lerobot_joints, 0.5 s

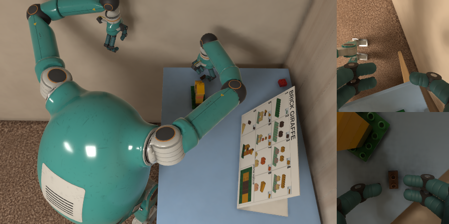R joints 104 43 -77 70 88 -81 -22, 610 -113 20, 1 2 -100, 32 95 2, 29, tips 0 -24 130, 12 22 131, -12 23 131. L joints 102 80 -53 117 -76 101 67, 441 238 201, -1 0 -100, 100 6 -1, 45, tips 0 32 129, 12 -30 130, -12 -30 130. Torso joints 387. Base. Camera -273 -475 1253, 43 28 -86, 52 -85 -2
{"right_j1.pos": 103.8, "right_j2.pos": 43.3, "right_j3.pos": -77.2, "right_j4.pos": 70.3, "right_j5.pos": 88.3, "right_j6.pos": -81.0, "right_j7.pos": -21.7, "right_grip.pos": 23, "right_thumb_x.pos": 0.0, "right_thumb_y.pos": -24.0, "right_thumb_z.pos": 129.8, "right_index_x.pos": 11.5, "right_index_y.pos": 22.2, "right_index_z.pos": 130.9, "right_middle_x.pos": -11.5, "right_middle_y.pos": 22.6, "right_middle_z.pos": 130.9, "left_j1.pos": 101.6, "left_j2.pos": 80.0, "left_j3.pos": -53.5, "left_j4.pos": 117.2, "left_j5.pos": -76.1, "left_j6.pos": 101.3, "left_j7.pos": 66.7, "left_grip.pos": 36, "left_thumb_x.pos": 0.0, "left_thumb_y.pos": 31.6, "left_thumb_z.pos": 129.3, "left_index_x.pos": 11.5, "left_index_y.pos": -30.3, "left_index_z.pos": 130.4, "left_middle_x.pos": -11.5, "left_middle_y.pos": -30.3, "left_middle_z.pos": 130.3, "t1.pos": 387.3, "forward.pos": 0.0, "left.pos": 0.0, "turn_left.pos": 0.0}

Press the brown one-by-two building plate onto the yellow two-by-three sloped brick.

{"right_j1.pos": 102.0, "right_j2.pos": 42.2, "right_j3.pos": -77.5, "right_j4.pos": 69.2, "right_j5.pos": 87.0, "right_j6.pos": -79.1, "right_j7.pos": -22.1, "right_grip.pos": 22, "right_thumb_x.pos": 0.0, "right_thumb_y.pos": -22.3, "right_thumb_z.pos": 129.5, "right_index_x.pos": 11.5, "right_index_y.pos": 19.7, "right_index_z.pos": 130.9, "right_middle_x.pos": -11.5, "right_middle_y.pos": 20.1, "right_middle_z.pos": 130.9, "left_j1.pos": 101.6, "left_j2.pos": 80.0, "left_j3.pos": -53.5, "left_j4.pos": 117.1, "left_j5.pos": -76.1, "left_j6.pos": 101.3, "left_j7.pos": 66.7, "left_grip.pos": 36, "left_thumb_x.pos": 0.0, "left_thumb_y.pos": 32.4, "left_thumb_z.pos": 129.4, "left_index_x.pos": 11.5, "left_index_y.pos": -30.8, "left_index_z.pos": 130.2, "left_middle_x.pos": -11.5, "left_middle_y.pos": -30.4, "left_middle_z.pos": 130.1, "t1.pos": 387.3, "forward.pos": -0.1, "left.pos": 0.0, "turn_left.pos": 0.0}
